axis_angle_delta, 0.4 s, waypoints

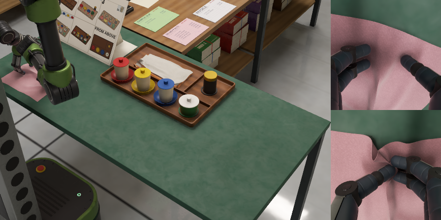R 251 46 794, -1 0 -100, -100 -1 1, 0, tips 0 4 140, 12 15 144, -12 15 144. L 257 210 797, -1 0 -100, 100 8 -1, 41, tips 0 29 145, 12 -29 146, -12 -29 147. Base. Camera -777 -1380 2168, 58 45 -67, 61 -79 -1

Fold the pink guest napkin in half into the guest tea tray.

right position: 0.0 0.0 -0.3; rotation: 0.72 -0.54 -0.44 0.1; thumb: 0.0 2.0 -1.4; index: 0.0 -1.9 -0.8; middle: 0.0 -2.0 -0.8
left position: 0.0 0.0 -0.2; rotation: 0.08 0.98 -0.16 0.1; gripper: 2.0; thumb: 0.0 -0.6 0.0; index: 0.0 0.6 0.0; middle: 0.0 0.6 0.0
base: 0.0 0.0 0.0
